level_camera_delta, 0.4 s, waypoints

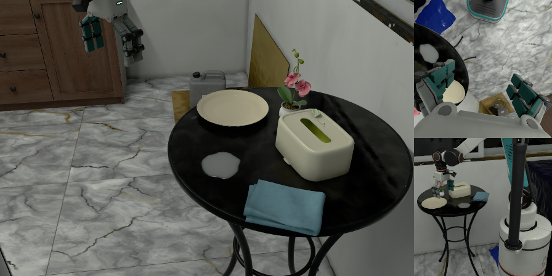R -218 398 911, 0 100 0, -79 0 62, 120. Camera 1481, 0 57 82, 100 1 0

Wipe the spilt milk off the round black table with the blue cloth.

R516505488500500500489
